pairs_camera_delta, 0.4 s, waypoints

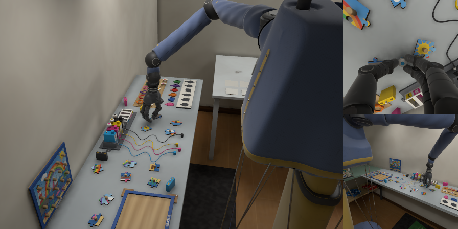R -122 17 1867, -8 85 52, -74 30 -60, 12, tips 0 -16 176, 15 18 178, -15 18 178. Base. Camera 1842, 1 -85 -53

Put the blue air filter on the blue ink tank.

position x=-25 y=-25 z=-48 grip=-12 thumb thumb_x=+0 thumb_y=+10 thumb_z=-4 index index_x=+0 index_y=-8 index_z=-3 middle middle_x=+0 middle_y=-9 middle_z=-4 | base forward=+0 left=+0 turn_left=+0.0
